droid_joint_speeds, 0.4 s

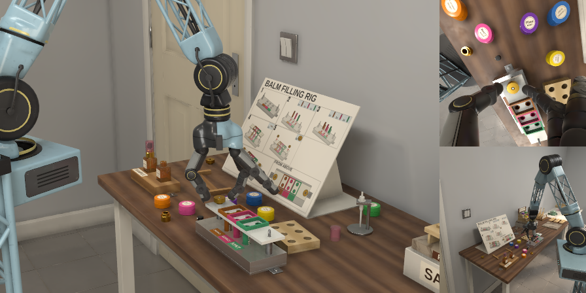R joints 17 25 -31 132 27 28 -21, 399 -326 897, 1 -1 -100, 67 -75 2, 38, tips 0 -32 176, 30 119 162, 0 30 178, -30 124 158. Torso joints 482. Base. Camera -731 -1222 1452, 75 59 -30, 62 -79 0

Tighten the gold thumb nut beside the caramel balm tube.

[0.44, -0.07, 0.49, 0.00, -0.40, -0.07, -1.54, 0.74, 0.000, 0.000, 0.000, 0.000, 0.004, -0.003, 0.000, 0.000, 0.000, 0.000, 0.002, -0.003, 0.000, 0.000, 0.000, 0.000]
